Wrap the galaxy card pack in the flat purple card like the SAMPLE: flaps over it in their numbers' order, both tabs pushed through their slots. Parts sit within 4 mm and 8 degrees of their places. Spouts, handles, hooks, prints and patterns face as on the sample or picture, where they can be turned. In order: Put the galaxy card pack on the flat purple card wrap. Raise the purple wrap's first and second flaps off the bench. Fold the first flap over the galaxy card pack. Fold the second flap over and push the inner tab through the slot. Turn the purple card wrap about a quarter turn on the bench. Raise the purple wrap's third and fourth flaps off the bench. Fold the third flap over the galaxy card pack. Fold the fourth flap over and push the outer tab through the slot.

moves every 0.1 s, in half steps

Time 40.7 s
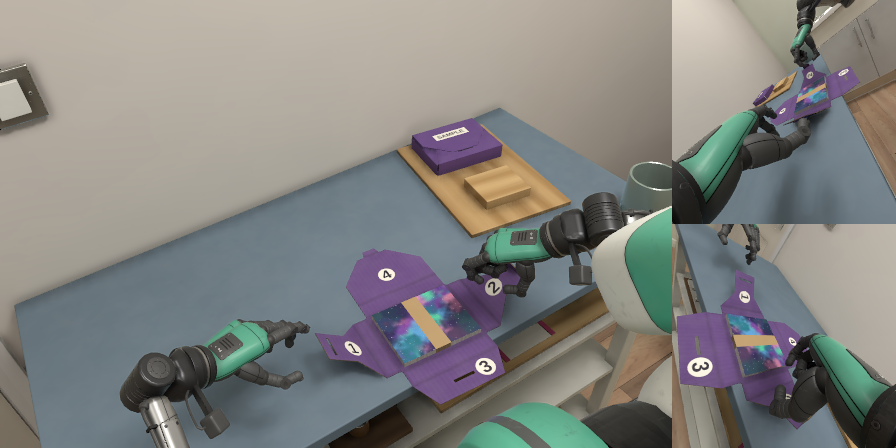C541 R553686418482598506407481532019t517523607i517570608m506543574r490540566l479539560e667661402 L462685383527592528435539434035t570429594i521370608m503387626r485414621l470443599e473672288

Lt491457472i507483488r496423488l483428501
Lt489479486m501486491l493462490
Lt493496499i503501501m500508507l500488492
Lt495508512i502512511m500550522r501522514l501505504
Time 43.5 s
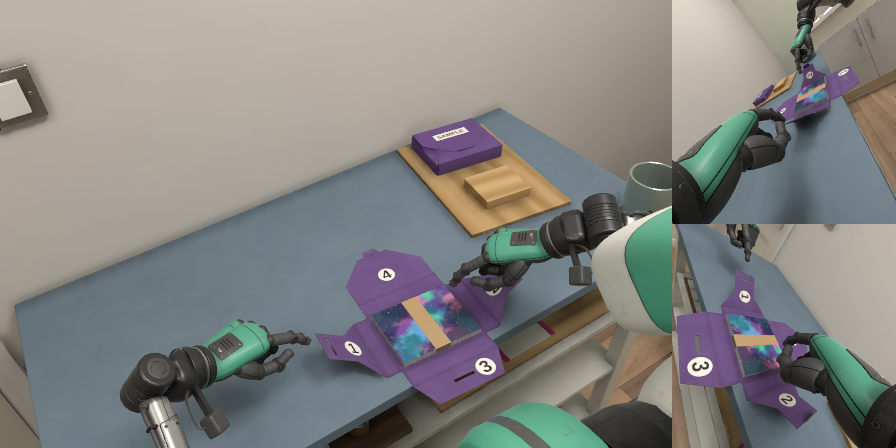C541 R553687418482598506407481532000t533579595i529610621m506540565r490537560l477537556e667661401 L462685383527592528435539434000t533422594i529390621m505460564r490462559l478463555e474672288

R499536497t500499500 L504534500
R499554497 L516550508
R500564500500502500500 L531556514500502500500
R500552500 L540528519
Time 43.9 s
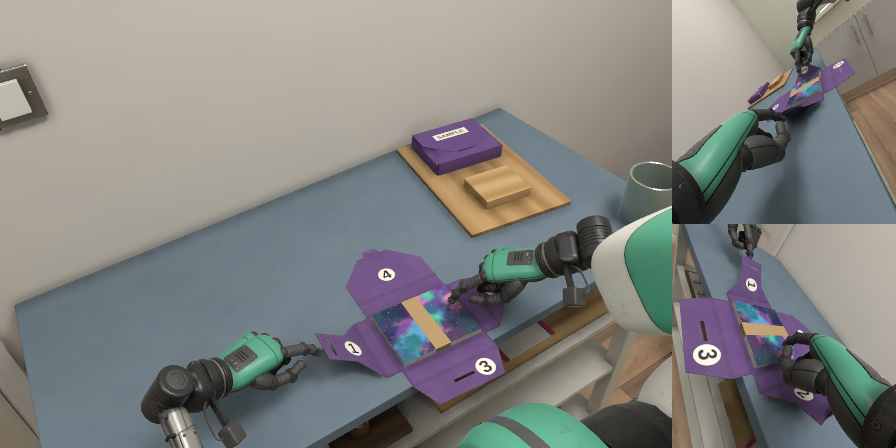C541 R553699417482598506407481533000t533578595i529610621m505540564r490538558l478537554e668665399 L466696385527592528435539435000t533422594i529390621m505460564r490462559l478463555e476675288

R501536498 L545498522
R504524498 L547494523
R504520498 L548508522
R503512499 L546522521
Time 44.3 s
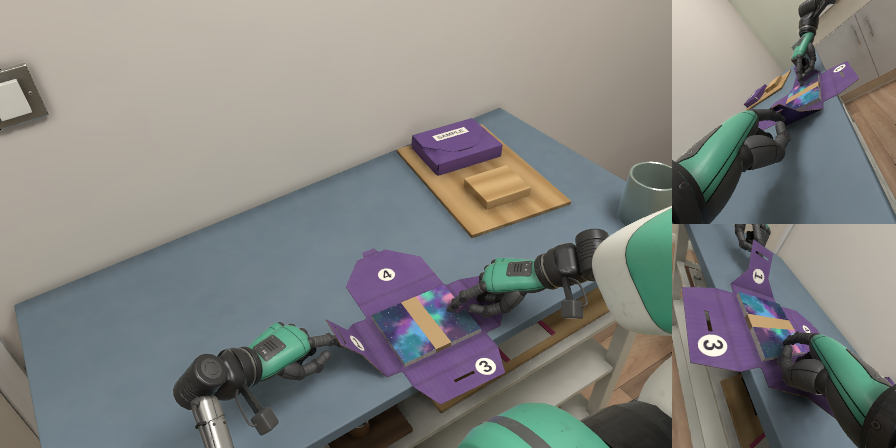C541 R553703417481598506408480533000t533578595i529612620m505540564r490538558l478537554e668667397 L476696390527592528435539435000t533422594i529390621m505460564r490462559l478463555e478678289

L540530519
L532532517
Ri499497502 L523524512
L516514508
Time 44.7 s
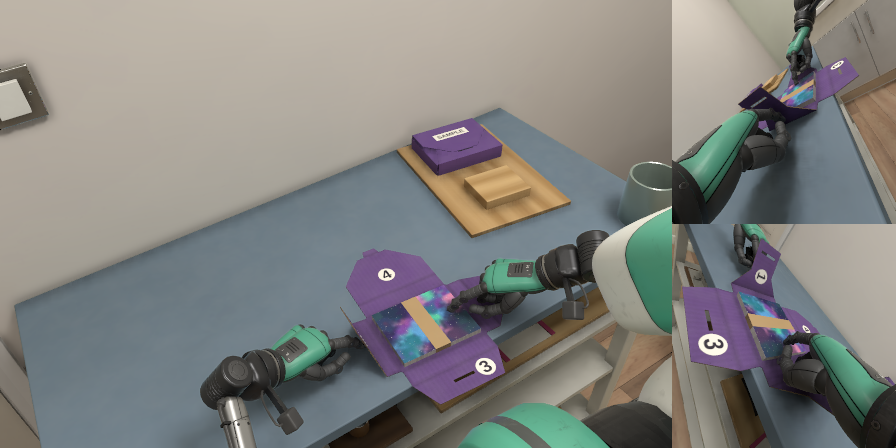C541 R553703417481598506408480533000t533578595i529613620m505540564r490538558l478537554e669667397 L483702393527592528435539435000t533422594i529390621m505460564r490462559l478463555e481681290

Ri499496502 L510504506
Ri499495502 L510494506
L512488507i500499500
Ri499495502 L515482509
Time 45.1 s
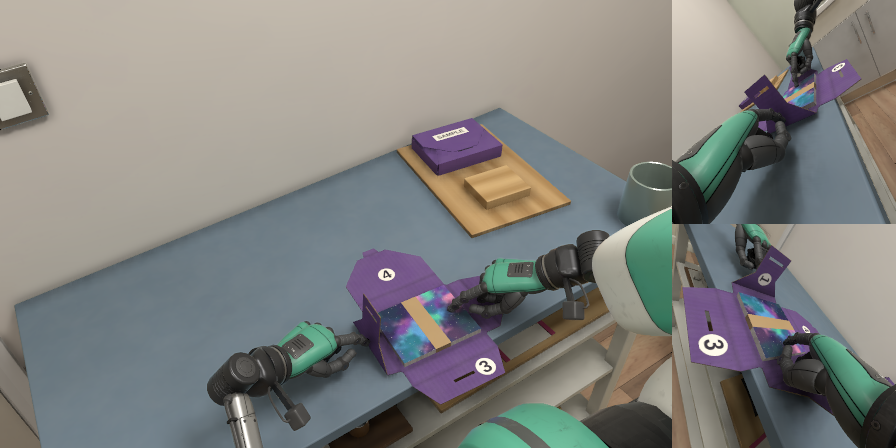C541 R553703417480598507408479533000t533578595i529612621m505540564r490538558l478537554e669666397 L485701394527592528435539435000t533422594i529392622m505460564r490462559l478463555e482681290

Ri499494502 L520480510
L525482513i500497499
L527486514
Ri500494502 L527492514
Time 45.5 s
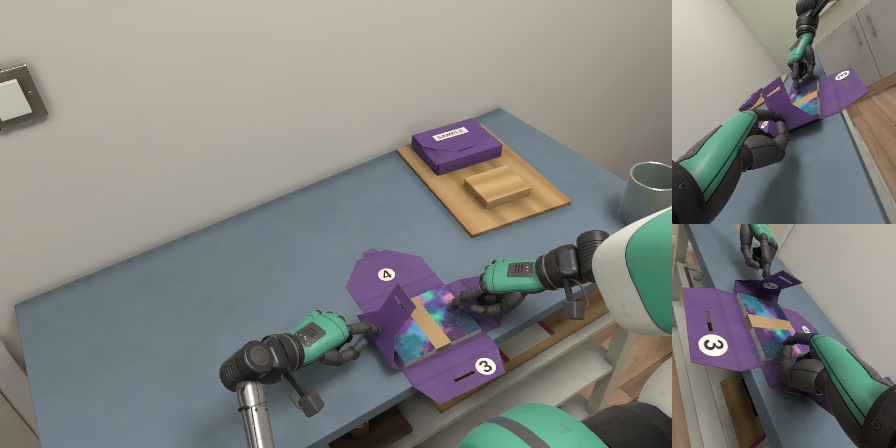C541 R553703417480598507408479533000t533578595i529611621m505540564r490538558l478537554e669667397 L490697396527592528435539435000t533422594i529390621m505460564r490462559l478463555e482682292

L527500514
Ri500493503 L527506514
L523510512
Ri499493503
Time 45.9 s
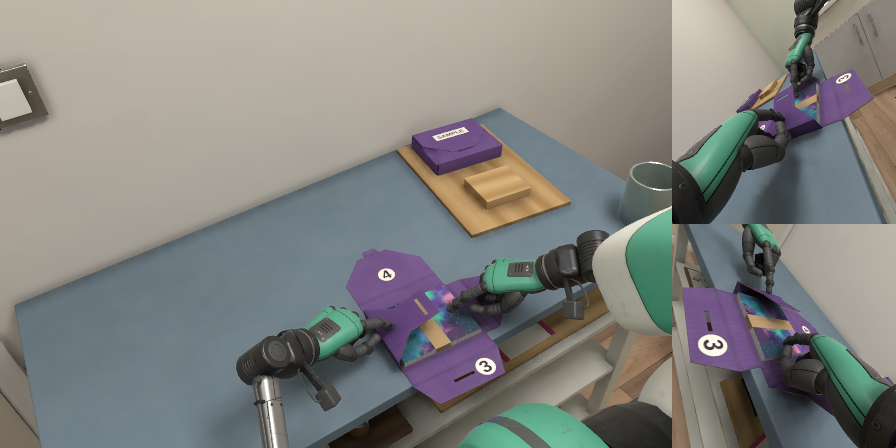C541 R553703417480598507408479533000t533578595i529611621m505540564r490538558l478537554e669667397 L496698399527592528435539435000t533422594i529389621m505460564r490462559l478463555e483683293

L503502502
Li500501500
hold
hold
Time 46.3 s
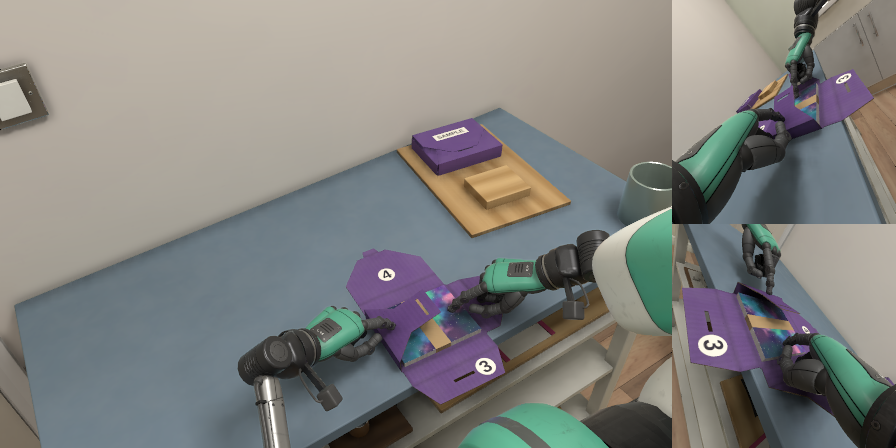C541 R553703417480598507408479533000t533578595i529611621m505540564r490538558l478537554e669667397 L496698399527592528435539435000t533422594i529389621m505460564r490462559l478463555e483683293

Li500501501
L502502501
L503508502i500502501
Ri499493502 L505512503
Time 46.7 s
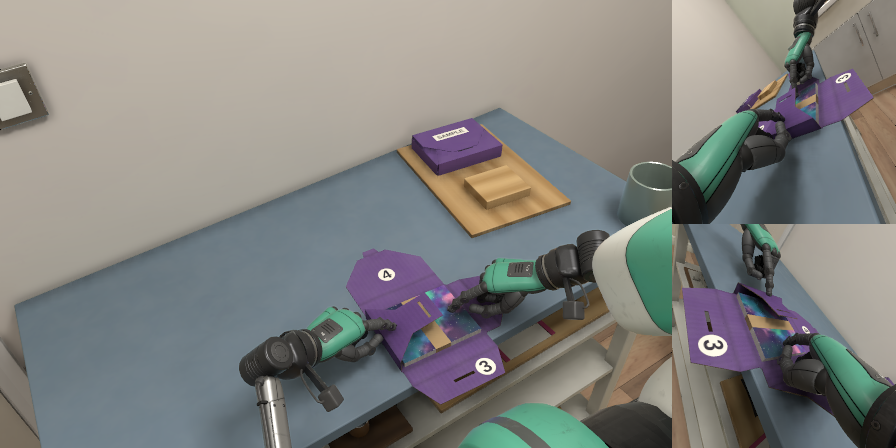C541 R553703417480598507408479533000t533578595i529611621m505540564r490538558l478537554e669667397 L496699399527592528435539435000t533422594i529389621m505460564r490462559l478463555e483683293

L504514505i501501500
L502514504i500502500
Ri499493502 L502512501
Ri499492502 L500512500
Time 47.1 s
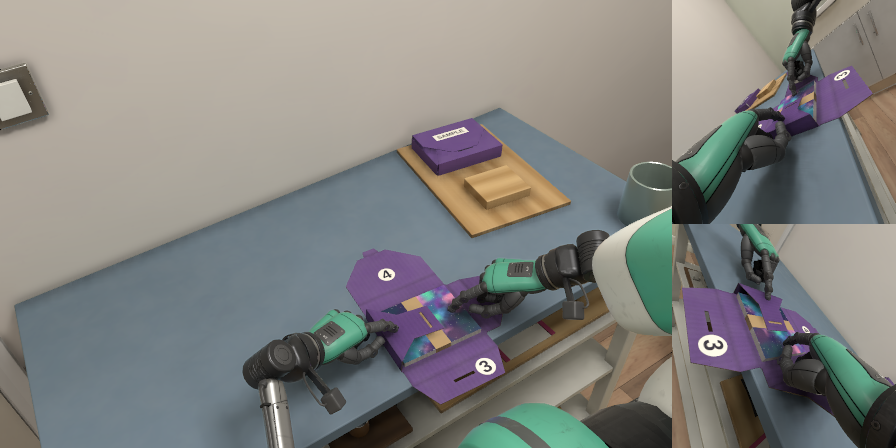C541 R553703417480598507408479533000t533578595i529611621m505540564r490538558l478537554e669667397 L497701399527592528435539435000t533422594i529388620m505460564r490462559l478463555e484684293

R499500502
R496494502 Li500503502
R497484501i499492503 Li500506503
R501474498i500495502 Li500505502
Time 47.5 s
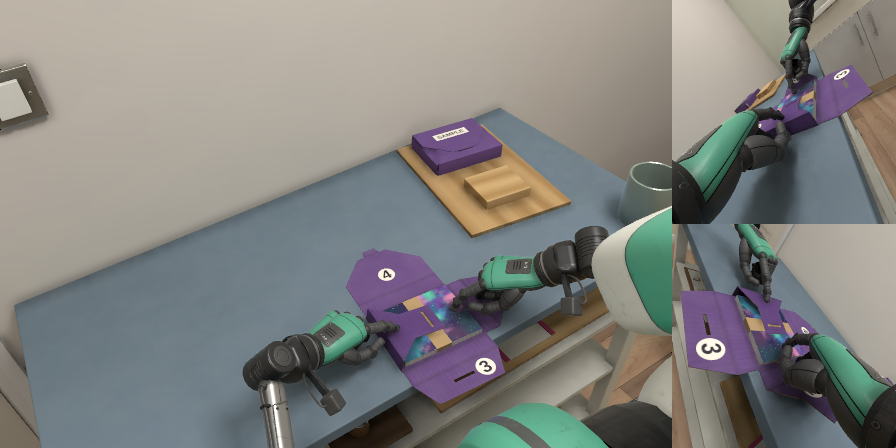C541 R552701417482598506408481533000t533578595i528603623m505540564r490538558l478537554e668666398 L497702399528592529435540435000t533422594i530385619m505460564r490462559l478463555e484684293

R503456499i501500500 L500504500i499508503
R505444503500498500500i501506498 Li498508503
R523446516499492502500i501507498
R546454532500484504500 Li498509504
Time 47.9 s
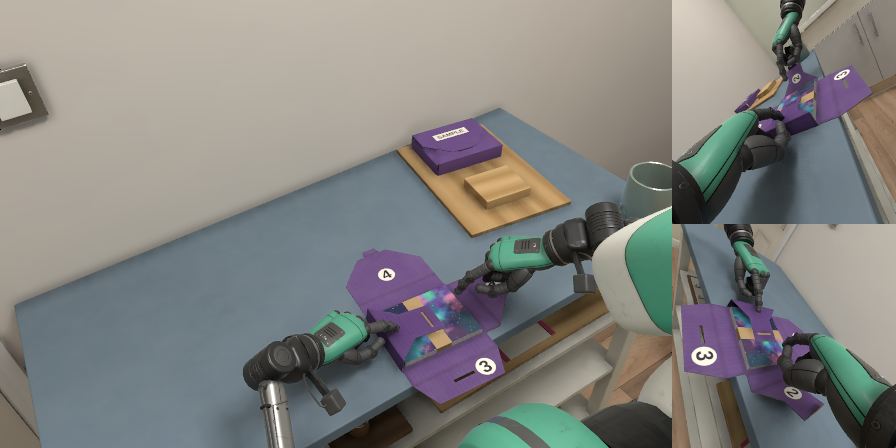C541 R556690419481598505406480529000t533578595i529609622m505540564r490538558l478537554e670662399 L497702399528592529435540435000t533422594i530386619m505460564r490462559l478463555e484684293

R568476546500478507500
R581494555501474510500 Li498510504
R585502560501472510500 Li498511504
R582504561501472510500
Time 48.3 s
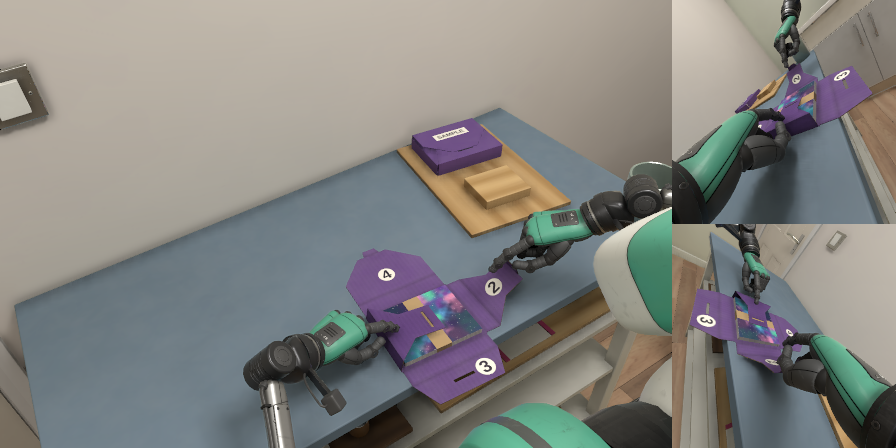C541 R573689430473596502404473511000t533578595i529610621m505540564r490538558l478537554e683649394 L497702399528592529435540435000t533422594i529387620m505460564r490462559l478463555e484684293

R572510555500472512500 Li498511504
R560514548499472513500 Li498512504
R545514538501476514500
R530512527500482512500 Li498512504
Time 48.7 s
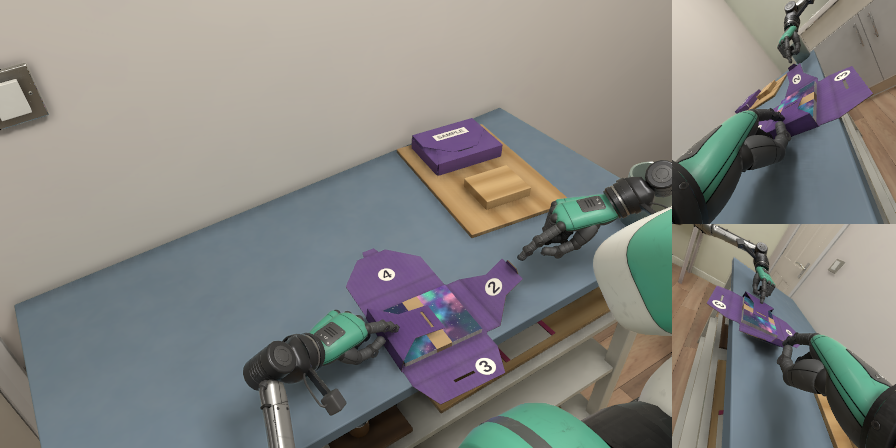C541 R585691439464593497407464494000t533578595i529610621m505540564r490538558l478537554e686649391 L497701399528591529435540435000t533422594i529388621m505460564r490462559l478463555e484684293

R515508514499490506500 Li498513504
Li498513504
Li498514504
hold
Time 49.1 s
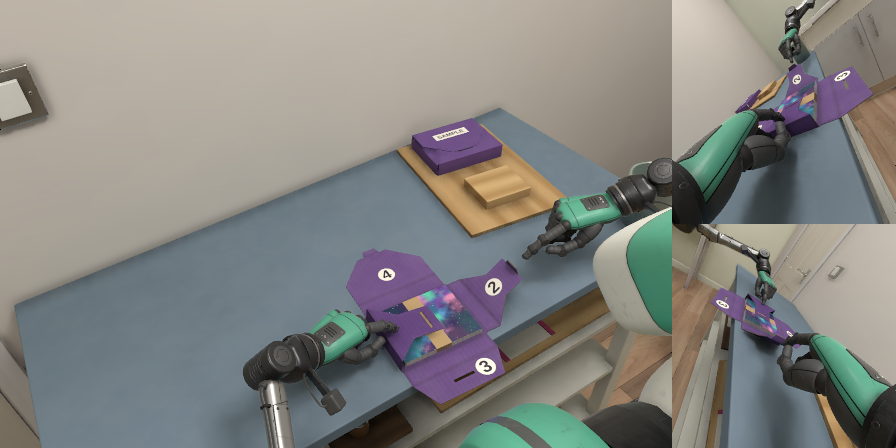C541 R586692440462592495408462491000t533578595i529610621m505540564r490538558l478537554e686650391 L497701399528591529435541436000t533422594i529389621m505460564r490462559l478463555e484684293

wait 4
R499500502
Li499513504
hold
hold
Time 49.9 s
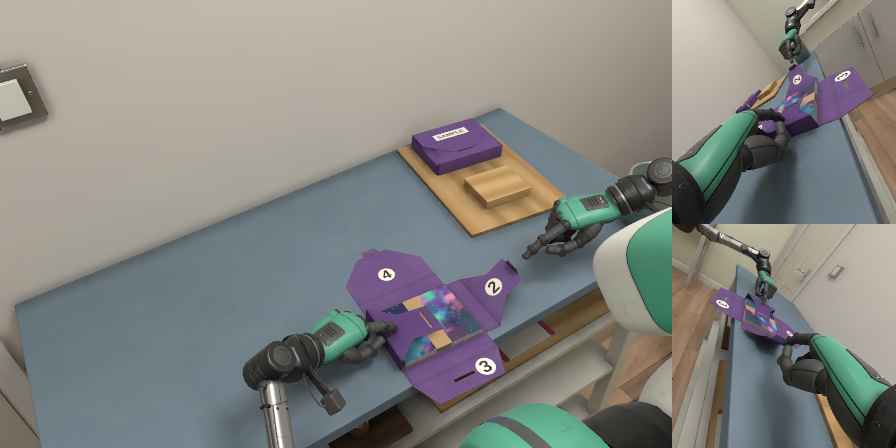C541 R586692440462593495408462491000t533578595i529610621m505540564r490538558l478537554e686650391 L497701400528591529435541435000t533422594i529390621m505460564r490462559l478463555e485684293

R494516499
R489532496
R475544487e489518503
R460544481e484522507
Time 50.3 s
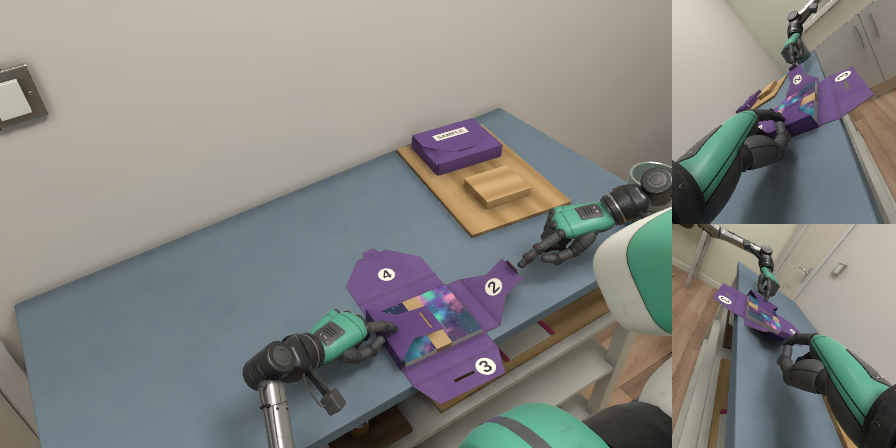C541 R582699438463593495408462491000t533578595i529610621m505540564r490538558l478537554e683654392 L497701400528591529435541435000t533422594i529390621m505460564r490462559l478463555e485684293

R452518478
R451492477
R452492478
R455512478
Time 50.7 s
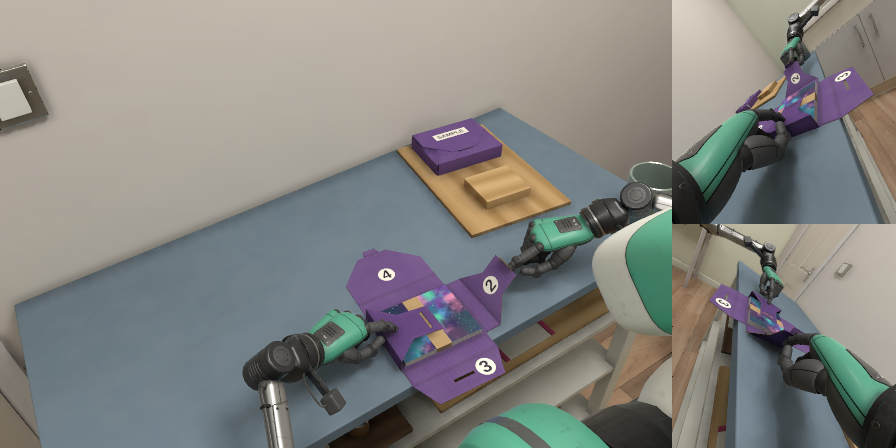C541 R573699434463593495408462491000t533578595i529610621m505540564r490538558l478537554e680657394 L497701400529591529435541435000t533422594i529390621m505460564r490462559l478463555e484685293

R465524484
R474524489
R484516492 Li498512504
R489502496i499500500
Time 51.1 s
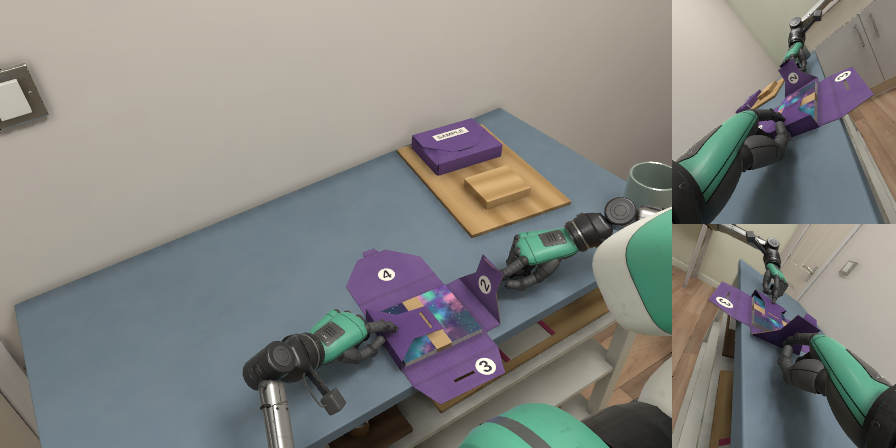C541 R568704432463593495408462491000t533578595i529609622m505540564r490538558l478537554e677660394 L497701400529591529435541435000t533422594i529390621m505460564r490462559l478463555e484685293

R489492496
R485486494i500502499
R482482491 Li499512503
R478480489
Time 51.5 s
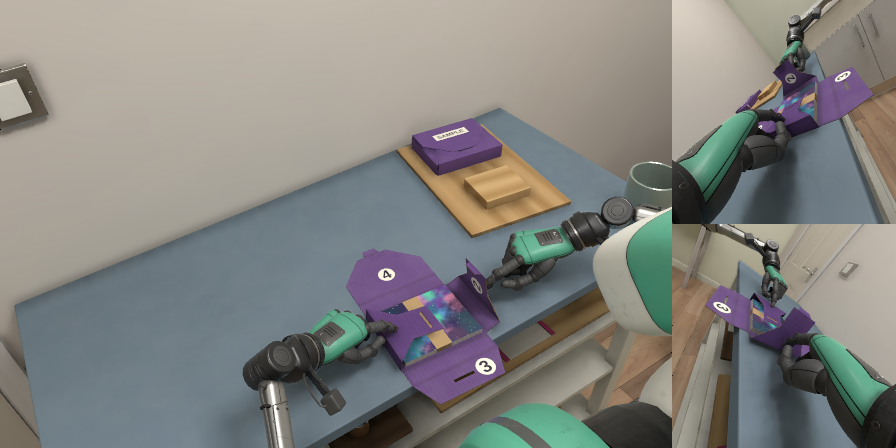C541 R565701430463593495408462491000t533578595i528608622m505540564r490538558l478537554e676660395 L497701399529591529435541436000t533422594i528390622m505460564r490462559l478463555e484685293

R475482487
R470486487i500502499
R470492487
R470498487
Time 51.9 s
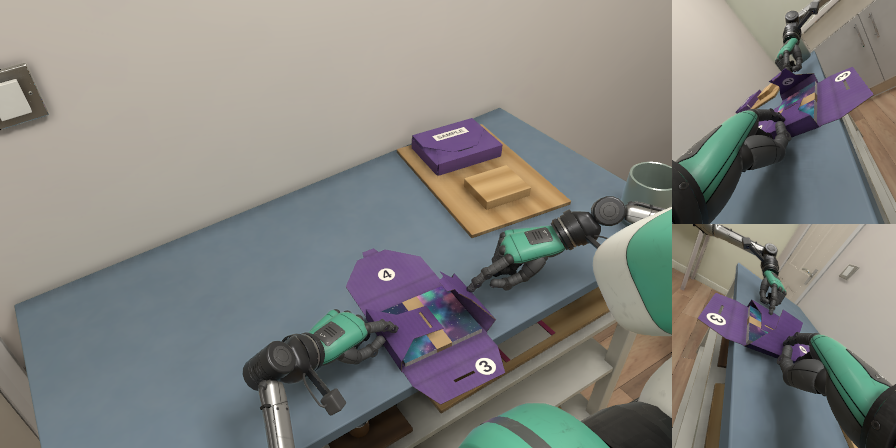C541 R559698428463593495408462491000t533578595i528610621m505540564r490538558l478537554e673661397 L497701400529591529435541435000t533422594i529391621m505460564r490462559l478463555e484685293

R474504489i501501500 Li499511503
R477506491
R482508491
R487508495
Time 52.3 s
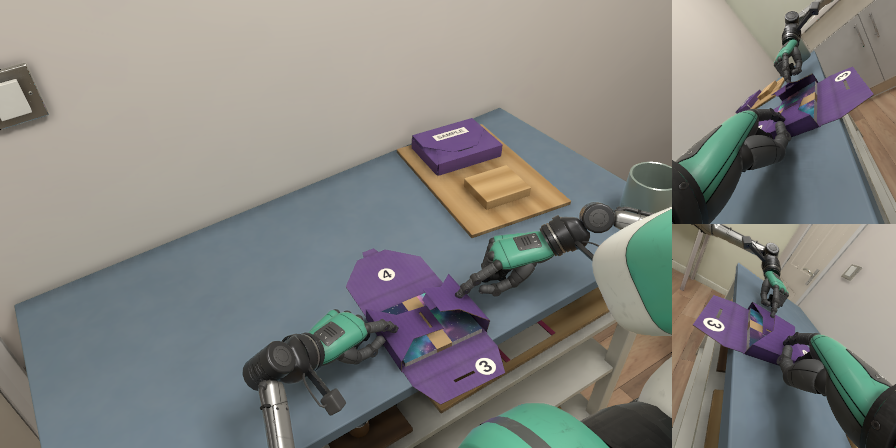C541 R554699425463593495408462491000t533578595i529611621m505540564r490538558l478537554e670663398 L497701400528591529435541435000t533422594i529390621m505460564r490462559l478463555e484685293

R492506498
R497506498i500499501 Li499511504
hold
Ri500498501
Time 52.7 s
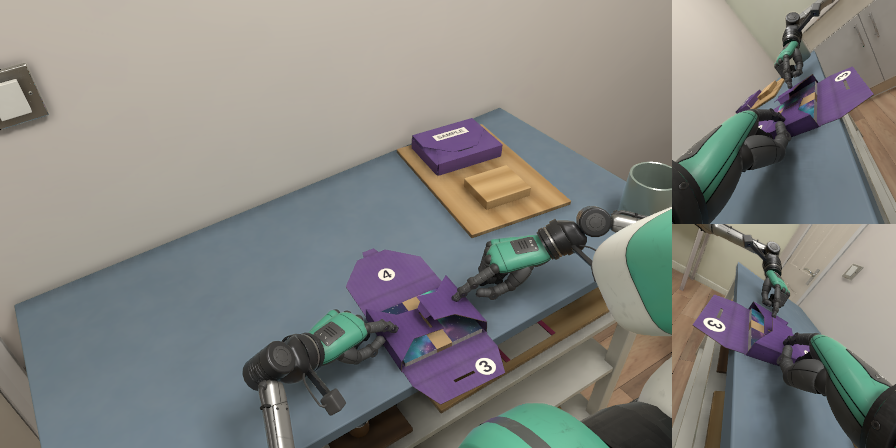C541 R553700425462593495408462491000t533578595i529612621m505540564r490538558l478537554e670664398 L497701399528591529435541435000t533422594i529390621m505460564r490462559l478463555e484685293

hold
hold
Ri500498500
hold
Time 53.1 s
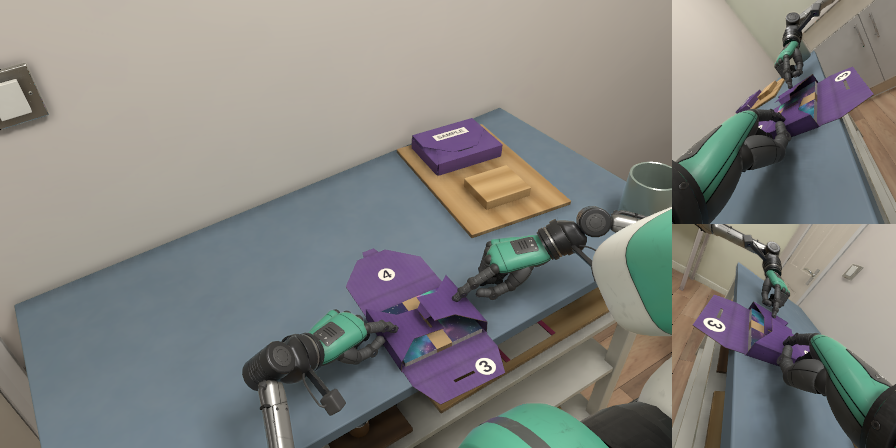C541 R553700425462593495408462491000t533578595i529611621m505540564r490538558l478537554e670664398 L497701399529591529435541435000t533422594i529390622m505460564r490462559l478463555e484685293

hold
R499502502i500498501
Re501492503
R505504503i500497501
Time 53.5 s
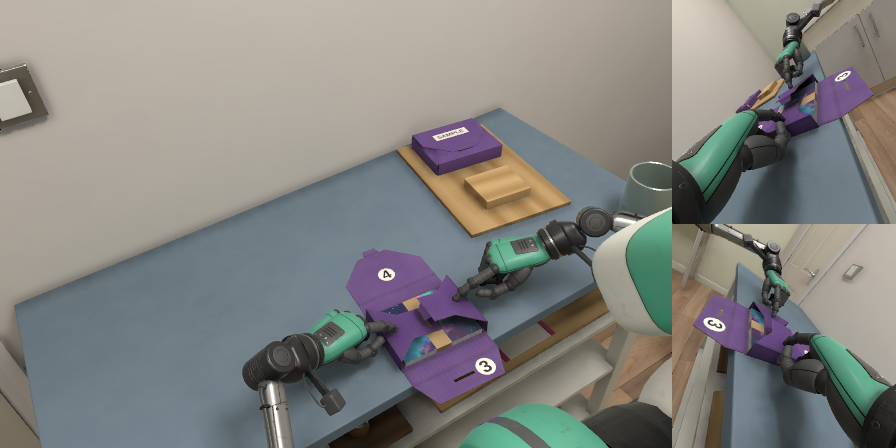C541 R553700425462593495408462491000t533578595i529611621m505540564r490538558l478537554e670663399 L497701399529591529435541435000t533422594i529390622m505460564r490462559l478463555e484684293

R514506508 Li498511503
R512506507
hold
Ri501498501 Li499511503
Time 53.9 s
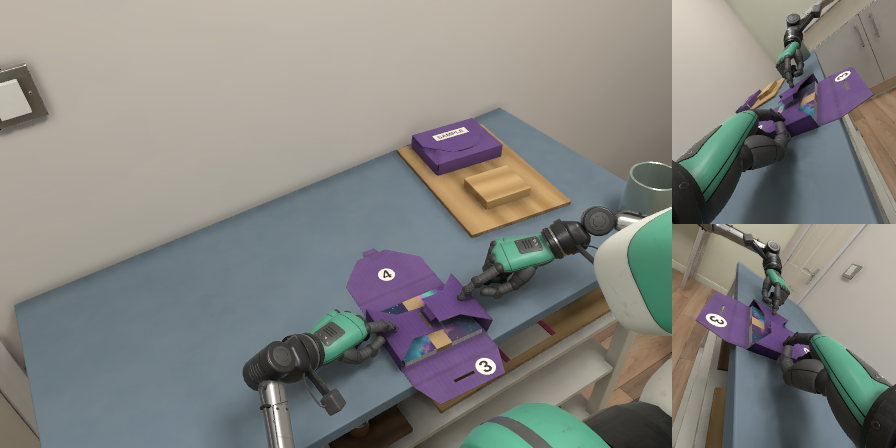C541 R556701426462592495408462491000t533578595i529610621m505540564r490538558l478537554e671662398 L497701399529591529435541435000t533422594i528390621m505460564r490462559l478463555e485684293

hold
hold
hold
R498502499
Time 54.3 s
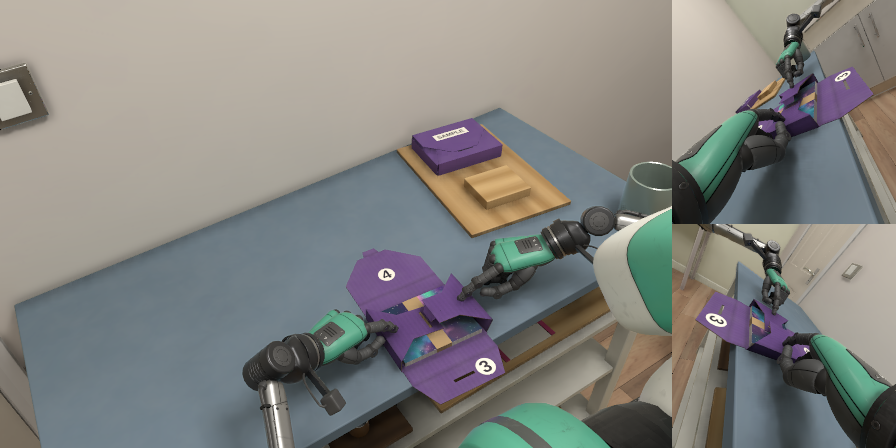C541 R556701426462593495408462491000t533578595i529609621m505540564r490538558l478537554e671662398 L497701399529591529435541435000t533422594i529390621m505460564r490462559l478463555e485684293

R496504500
R492506498
R492504498
R495504497
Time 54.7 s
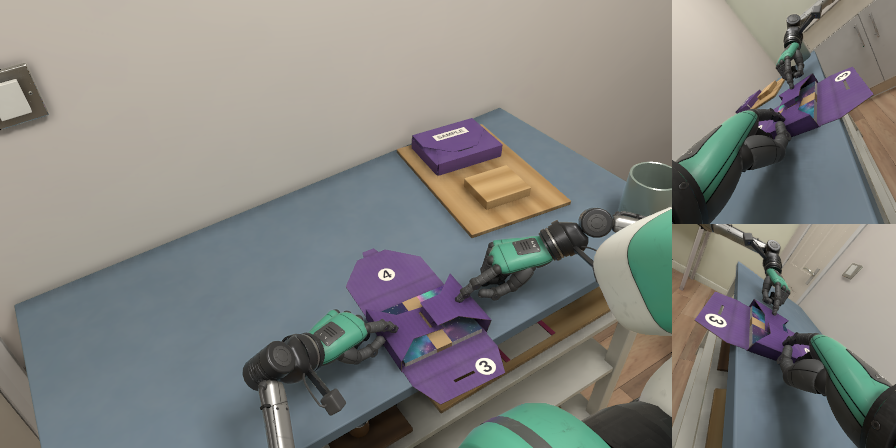C541 R555701425462592495408462491000t533578595i529610621m505540564r490538558l478537554e670663398 L497701399528591529435541435000t533422594i529390621m505460564r490462559l478463555e485684293

Ri500498501
hold
hold
R497502501501500498500i499497501
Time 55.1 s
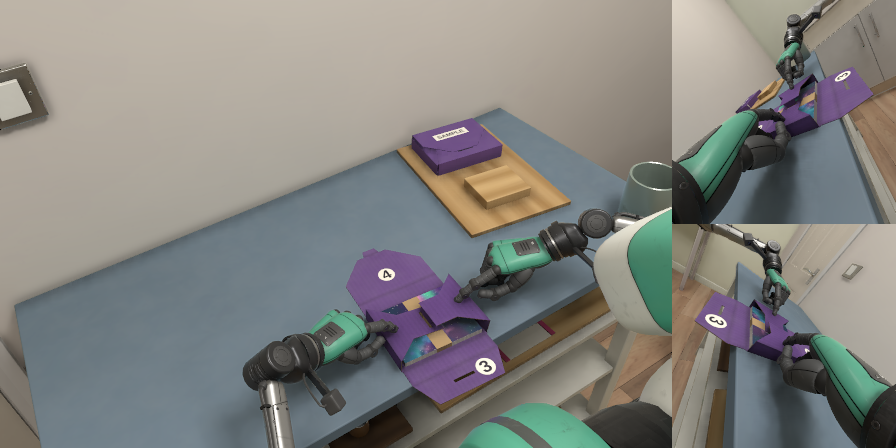C541 R554701425462592495408462491000t533578595i529611621m505540564r490538558l478537554e670663398 L497701399528591529435541435000t533422594i529390621m505460564r490462559l478463555e485684293

hold
hold
R500502500
R502500501
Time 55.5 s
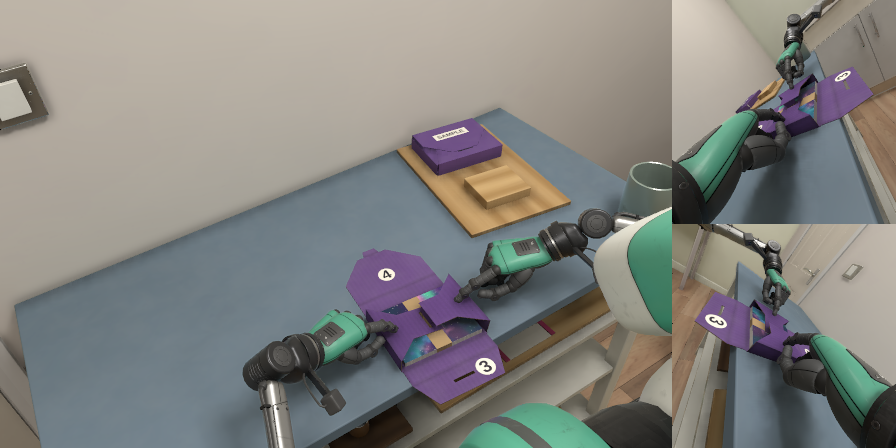C541 R554701425462592495408462491000t533578595i528610621m505540564r490538558l478537554e670663398 L497701399528591529435541435000t533422594i529390621m505460564r490462559l478463555e485684293

R502500504i500497501
R502500504
R502502504
Li499511504
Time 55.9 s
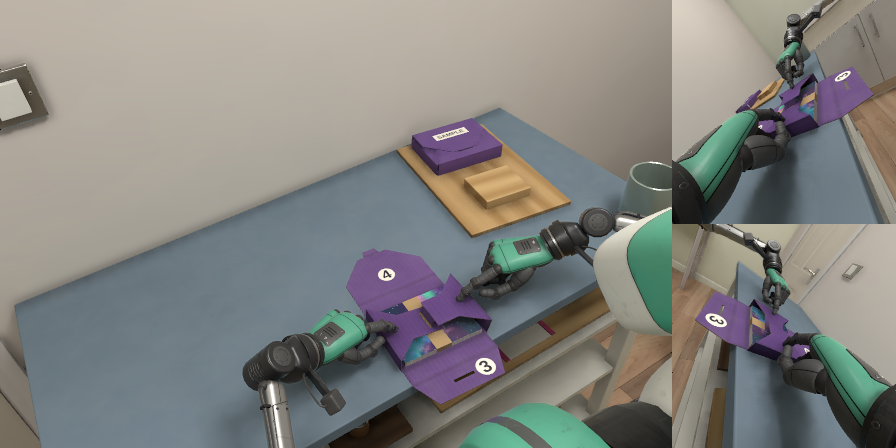C541 R555701426462593495408462491000t533578595i529609622m505540564r490538558l478537554e671663398 L497701399528591529435541435000t533422594i529390621m505460564r490462559l478463555e485684293

hold
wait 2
R499500502
R497500501 Li499511503
R494502499i500499500
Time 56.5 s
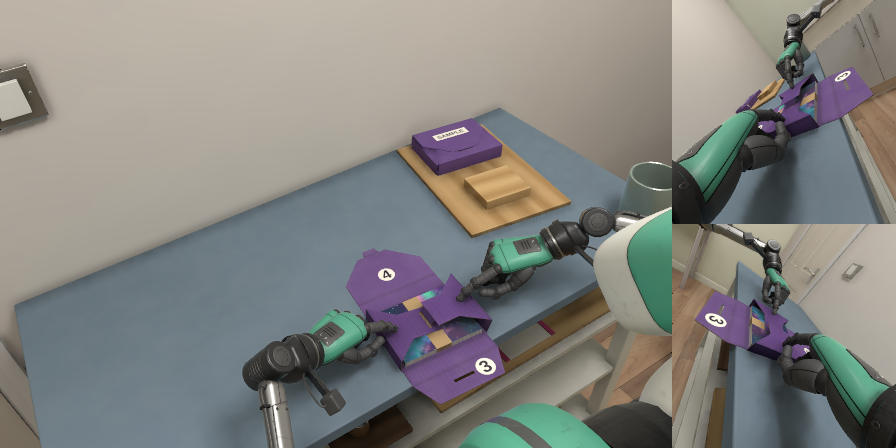C541 R555701426462593495408462491000t533578595i529609622m505540564r490538558l478537554e671663398 L497701399529591529435541435000t533422594i529390621m505460564r490462559l478463555e485684293

R492502498
R494502499
Ri500499501
hold
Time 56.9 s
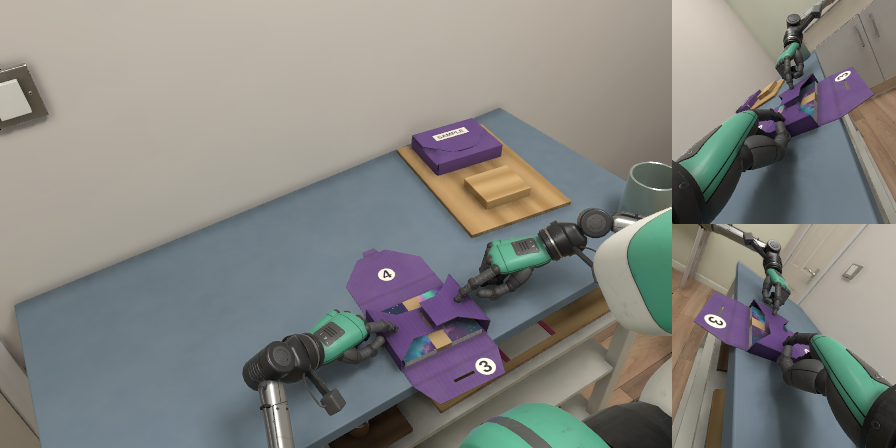C541 R554701425462593495408462491000t533578595i529610621m505540564r490538558l478537554e670663398 L497701399529591529435541435000t533422594i529390621m505460564r490462559l478463555e485684293

Ri500499501
hold
hold
hold
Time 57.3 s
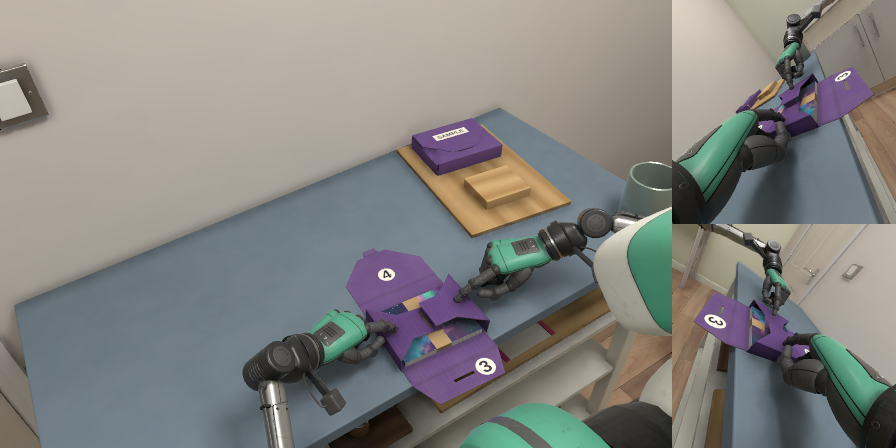C541 R554701425462592495408462491000t533578595i529610621m505540564r490538558l478537554e670663398 L497701399528591529436541435000t533422594i529390621m505460564r490462559l478463555e485684293

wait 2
R500500500
R503498502
R504500505i499498500
R504500505
